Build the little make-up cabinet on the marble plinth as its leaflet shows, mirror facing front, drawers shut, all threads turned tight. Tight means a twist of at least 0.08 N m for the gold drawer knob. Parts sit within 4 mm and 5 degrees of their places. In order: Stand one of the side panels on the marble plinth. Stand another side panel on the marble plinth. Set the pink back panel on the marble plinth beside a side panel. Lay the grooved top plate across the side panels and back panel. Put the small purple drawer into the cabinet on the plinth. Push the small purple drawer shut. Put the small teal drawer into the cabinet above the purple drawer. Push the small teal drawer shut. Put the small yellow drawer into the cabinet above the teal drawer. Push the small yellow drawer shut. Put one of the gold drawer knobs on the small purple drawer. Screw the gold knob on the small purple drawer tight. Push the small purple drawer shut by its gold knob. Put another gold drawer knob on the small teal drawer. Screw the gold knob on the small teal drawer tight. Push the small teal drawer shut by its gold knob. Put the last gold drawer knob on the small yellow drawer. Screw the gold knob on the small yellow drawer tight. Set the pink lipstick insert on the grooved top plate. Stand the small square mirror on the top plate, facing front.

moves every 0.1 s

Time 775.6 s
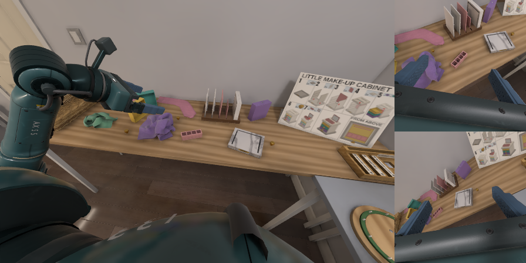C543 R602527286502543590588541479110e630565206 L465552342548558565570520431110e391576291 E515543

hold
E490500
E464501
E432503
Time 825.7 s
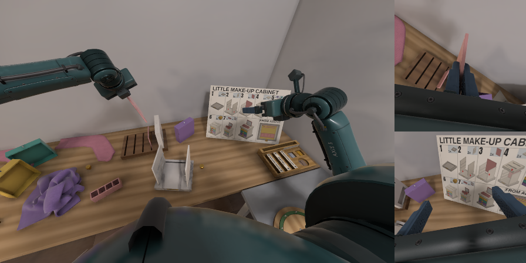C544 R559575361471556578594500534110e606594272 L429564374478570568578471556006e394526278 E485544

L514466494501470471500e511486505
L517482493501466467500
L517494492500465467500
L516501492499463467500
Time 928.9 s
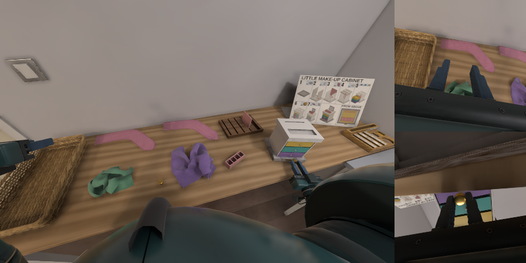C544 R617640341504502600400501504020e574612229 L386574315486556582599500517038e413609238 E485544

R498499505
R499498506
R499499506
R499499505
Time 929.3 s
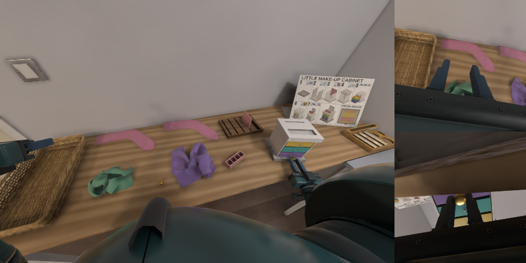C544 R616640343504502600400501504020e575613230 L386574315486556582599500517038e413609238 E485544

R500500505
R500500505
R500500504
R500500504
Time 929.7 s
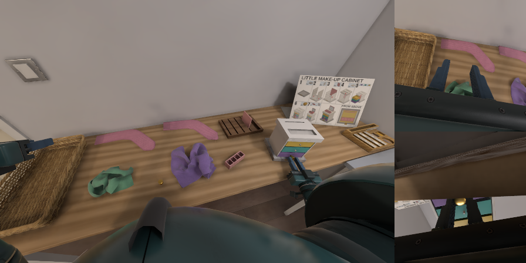C544 R616639345503502600400501503020e575613232 L386574315486556582599500517038e413609238 E485544

R500500504
hold
R500500500
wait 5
R499500500501499511500
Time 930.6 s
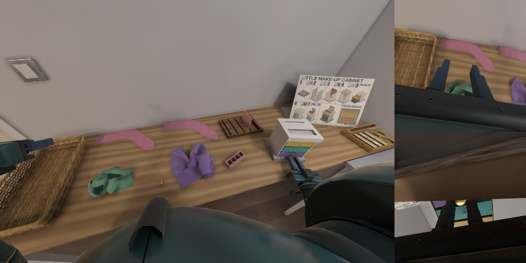C544 R616639346504502600400501504020e575613233 L386574315486556582599500517038e413609238 E485544

R499500500502499524500
R499500497502499537500
R499500493502500546500e504497492
R499500489503500550500e499498490
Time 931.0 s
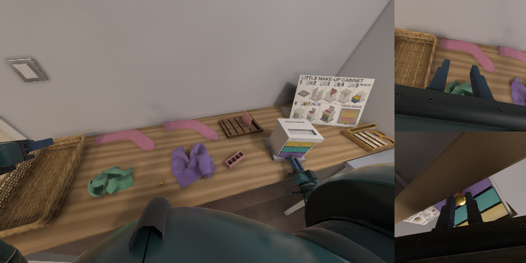C544 R616639345503502600412452504020e577612230 L386574315486556582599500517038e413609238 E485544

R499500487503500551500e497498490
R499499489503500552500e497498492
R499499492503500552500e498499494
R499499496503500552500e498500498
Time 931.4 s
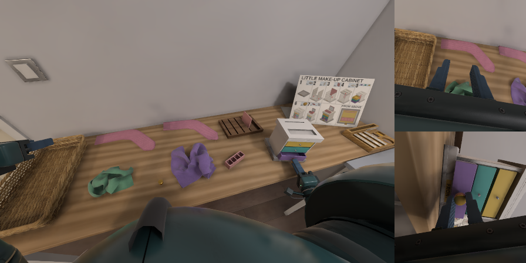C544 R616639340503501600469405502020e576611227 L386574315486556582599500517038e413609238 E485544

R499499499503500552500e500500500
R500499501503500552500e500500501
R500500501503500552500e501500501
R500500500503500552500e501500500
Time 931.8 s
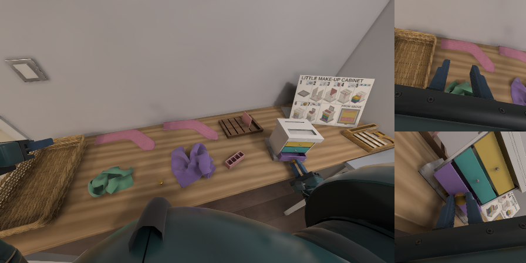C544 R616639340503501600543410500020e576611227 L386574315486556582599500517038e413609238 E485544

R500499500503500552500e501500499
R500499500503500552500e500500500
R500500500503500552500e501499500
R500500500503500552500e500500500
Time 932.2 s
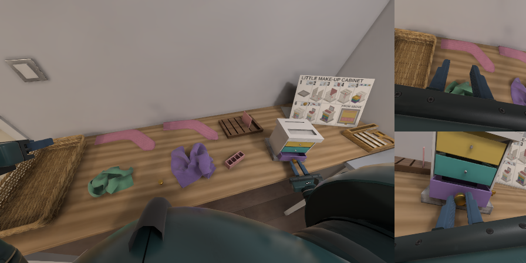C544 R616639340503501600594465497020e576611226 L386574315486556582599500517038e413609238 E485544

R500500500503500552500e500500500
R500500500502500552500e500500500
R500500500502500550500e499500501
R500500500502500542500
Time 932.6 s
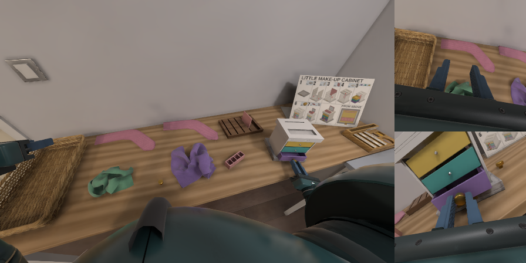C544 R616639340503501600592539496020e576611227 L386574315486556582599500517038e413609238 E485544

R500500500502500531500e502500500
R500500500501500517500
hold
hold
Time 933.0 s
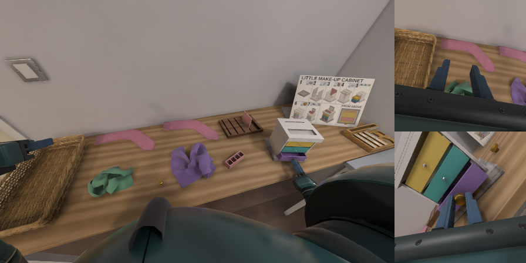C544 R616639340503501600577564497020e577611226 L386574315486556582599500517038e413609238 E485544

hold
R500500500500500500510
R500500500500500500509
hold
hold
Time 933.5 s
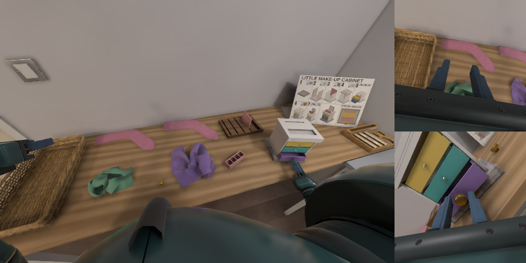C544 R616639340503501600577564497029e577611226 L386574315486556582599500517038e413609238 E485544

R501500500500500494500
R501500500499500483500
R501500499498499470500
R500500499498499457500
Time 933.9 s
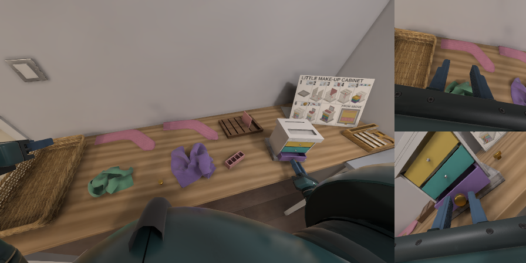C544 R616639340503502600590544497029e575612227 L386574315486556582599500517038e413609238 E485544

R500501499498500449500
R500500500498500446500
R500500500497500446500
R501500500497500446500
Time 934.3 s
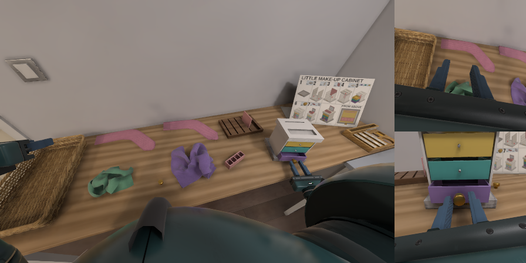C544 R616639340503501600595469498029e568615232 L386574315486556582599500517038e413609238 E485544

R500500500498500452500e491503507
R500500500498500463500
R500500499499500476500
R500499500500500490500
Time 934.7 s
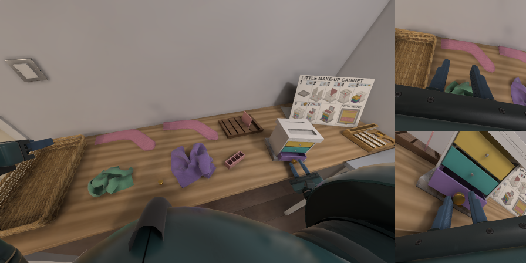C544 R616639340503501600564423499029e565616234 L386574315486556582599500517038e413609238 E485544

R500500500
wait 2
R500501499
R500501499500500500486
R500501499
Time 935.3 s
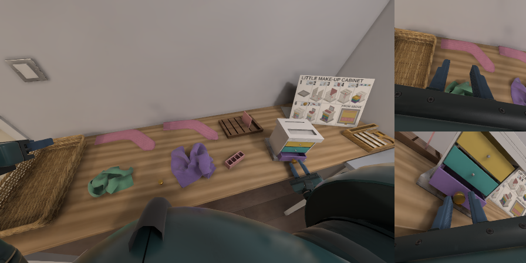C544 R616639339503501600562422499026e565616234 L386574315486556582599500517038e413609238 E485544

hold
hold
R500500500500500502500
R500500500500500511493
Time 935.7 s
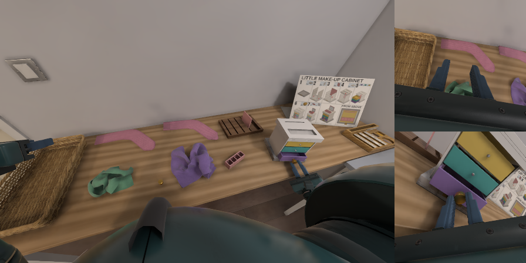C544 R616639339503501600563423499020e565616234 L386574315486556582599500517038e413609238 E485544

R500500500501500523504
R500499500502500537500
R500499500502500547500
R500499500503500552500
